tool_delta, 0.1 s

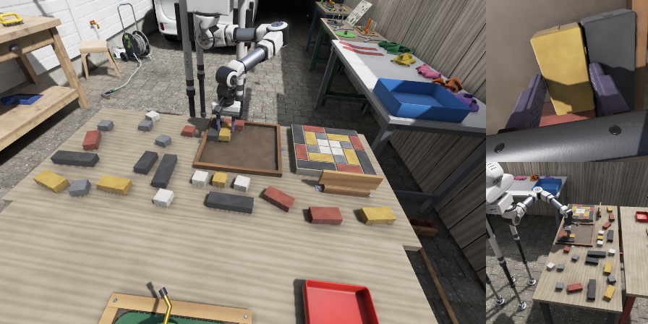R -41 557 821, -1 100 0, -100 -1 9, 49. Base. Camera 1405, 4 68 74, 100 -6 0

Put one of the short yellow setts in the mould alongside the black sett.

R500501499500500500515 B500500500
